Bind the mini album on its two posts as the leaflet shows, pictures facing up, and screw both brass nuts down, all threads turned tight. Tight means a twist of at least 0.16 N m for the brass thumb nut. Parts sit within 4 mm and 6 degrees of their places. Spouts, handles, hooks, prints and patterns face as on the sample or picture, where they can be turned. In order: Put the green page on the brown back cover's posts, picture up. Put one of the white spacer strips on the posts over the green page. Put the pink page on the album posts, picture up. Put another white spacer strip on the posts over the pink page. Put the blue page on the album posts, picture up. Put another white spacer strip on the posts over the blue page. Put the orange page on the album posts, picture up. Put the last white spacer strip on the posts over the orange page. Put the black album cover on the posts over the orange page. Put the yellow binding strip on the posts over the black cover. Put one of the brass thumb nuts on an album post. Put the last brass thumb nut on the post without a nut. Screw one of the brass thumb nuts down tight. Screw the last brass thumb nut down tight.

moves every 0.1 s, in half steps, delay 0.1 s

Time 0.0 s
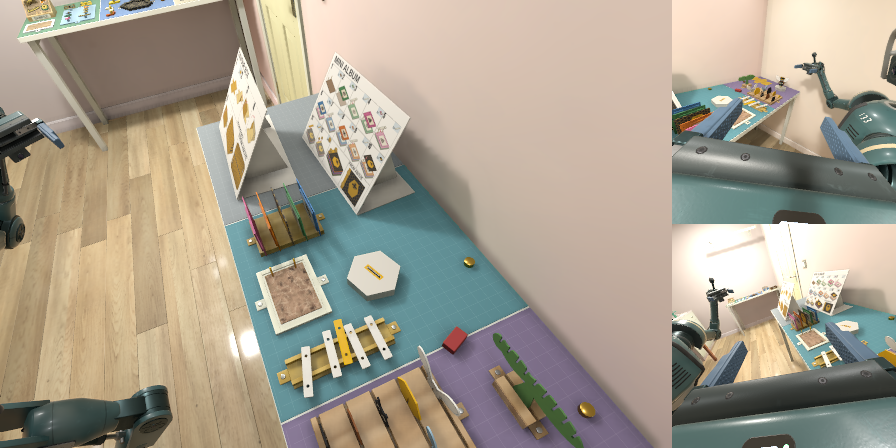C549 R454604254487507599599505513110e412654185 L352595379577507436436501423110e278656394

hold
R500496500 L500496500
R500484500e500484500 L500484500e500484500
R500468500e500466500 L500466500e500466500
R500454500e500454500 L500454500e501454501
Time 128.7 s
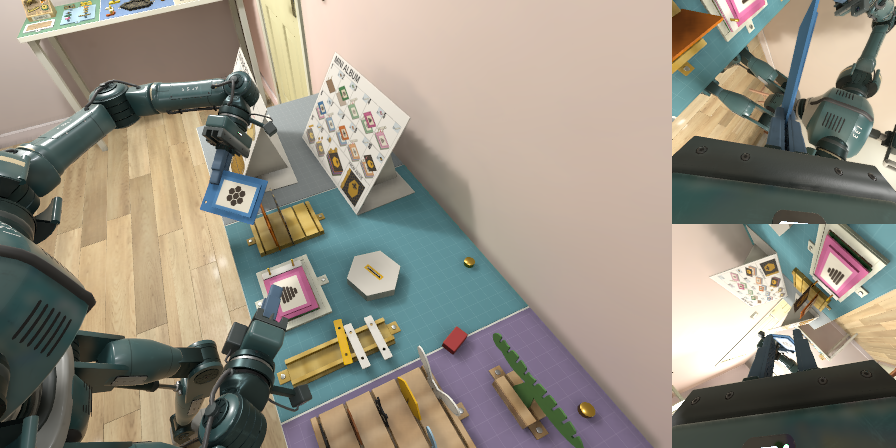C549 R463631327506525597447583482026e445598203 L427625390474550418480414454002e365602437

R497498492518512536500
R496500493519510532500
R498502493518512531500
R498500493517510532500 L503500494
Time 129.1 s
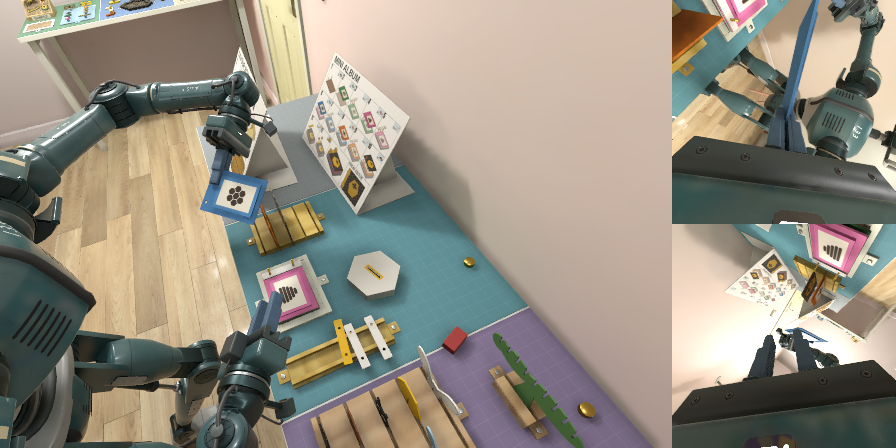C549 R463631324510514598426568498026e440610199 L427625390474550418480414454002e365602437

R497500494518508533500 L508500486
R497500494520508535500 L509500478
R497500494520508535500 L511502477
R497502494524508542500 L515502470
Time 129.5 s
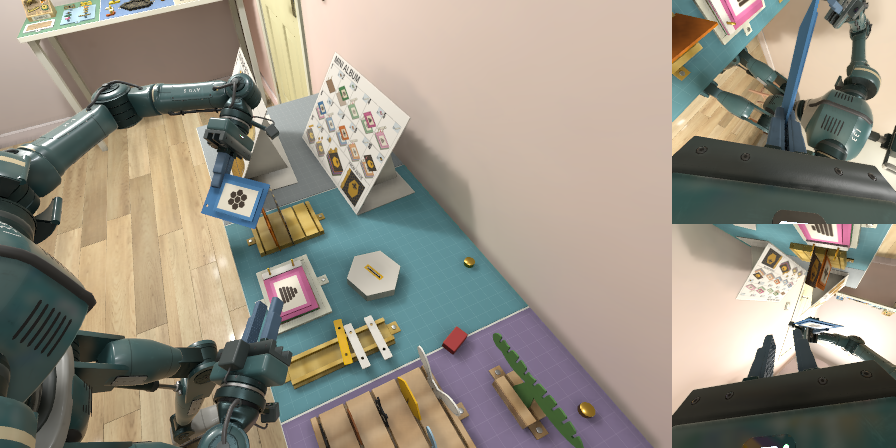C549 R462631323514504599412547511026e434621197 L428625387474550418480414454002e367602437

R496504493533508555500 L521502460
R497506492538506565500 L525500450e525496491
R496508493540502568500 L526500445e529492489
R494508497542496569500e451566520 L528502444
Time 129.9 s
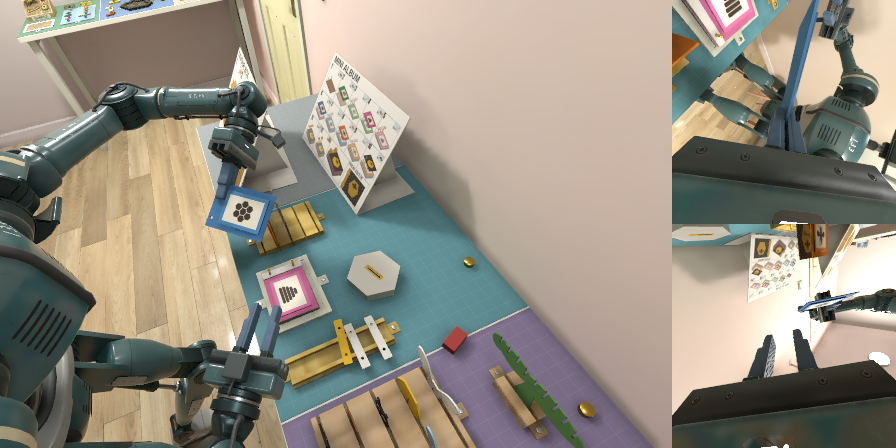C549 R461632321521488597402503521026e424636198 L433626378474550418480414453002e372602435

R494510500543492571500e458554521 L528502444
R493508502543490571500 L529502445
R493512504542486569500 L526502445
R495508506540482568500 L528502447
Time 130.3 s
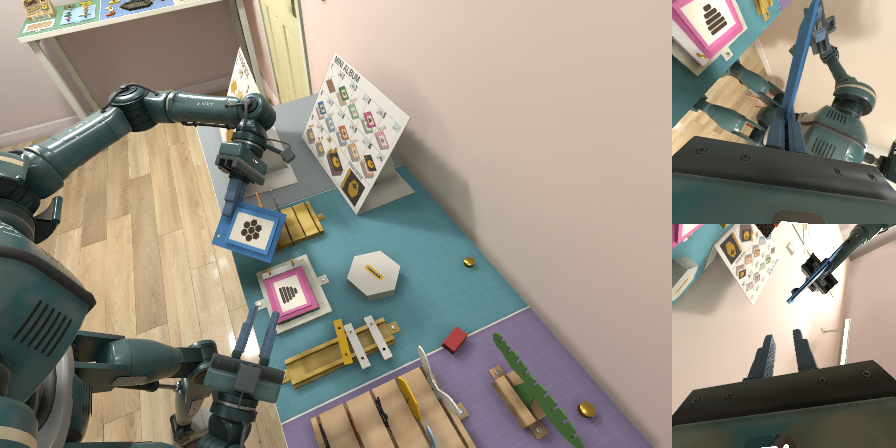C549 R460634321527470591415448508026e415649203 L439626366474551418480414453002e379601432

R496508507542478567500 L528502447
R496508510542476567500 L525502450
R498508514540474562500 L521500457
R498506514536476555500 L513500471
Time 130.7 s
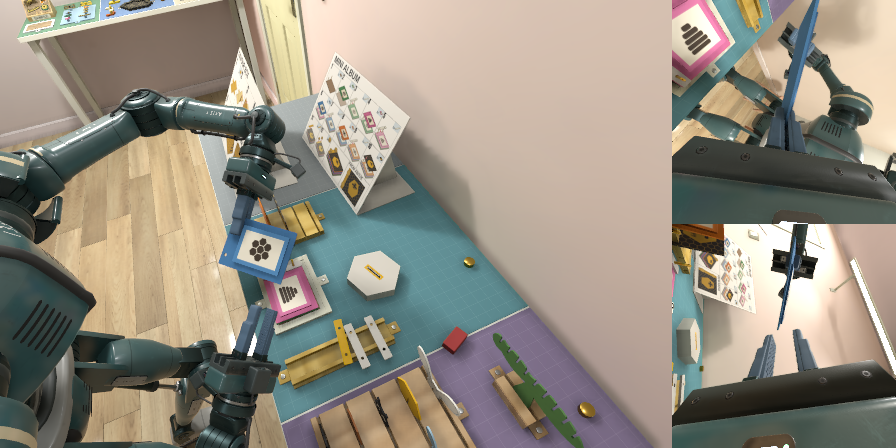C549 R460636323531456584451417475026e412655208 L444627355474551418480414453002e387602427

R499504510528480543500 L507500487
R497502506518486528500
R499502504507492512500
hold
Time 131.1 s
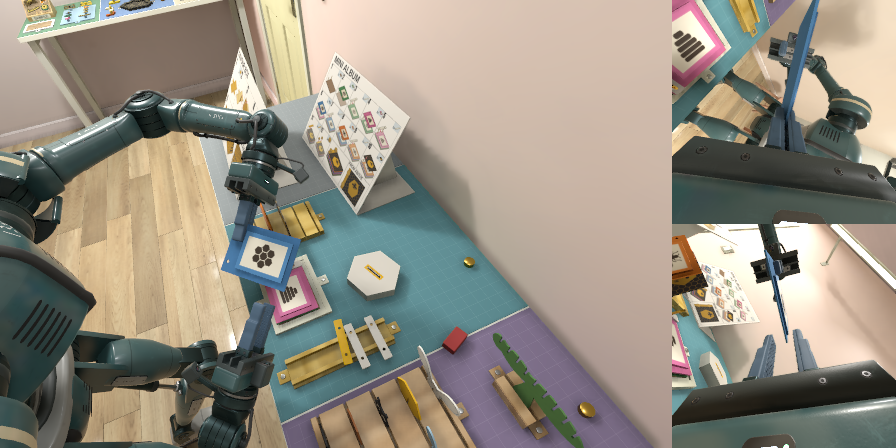C549 R459637325534450580480413454026e414657212 L445627352474551418480414453002e390602425

hold
hold
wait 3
R505490510501500499500
R509482522504500498500
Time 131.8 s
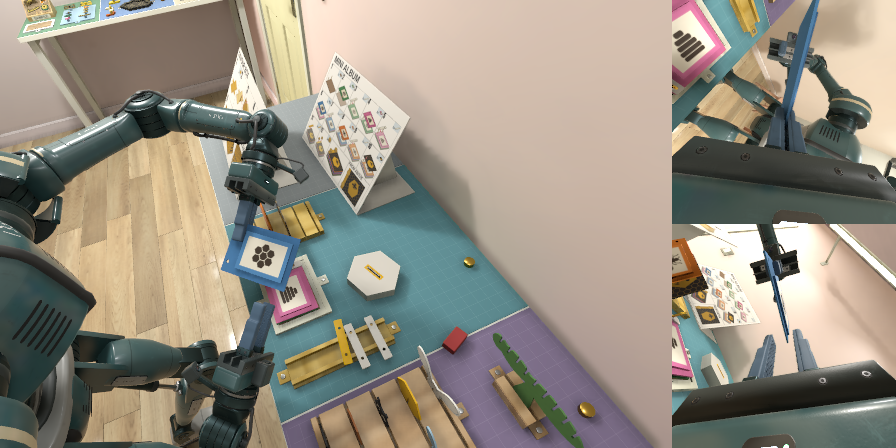C549 R459637325533450580480413454026e414657212 L445627352474551418480414453002e390602425

R511480527
R511482527
R511482524
R509484522
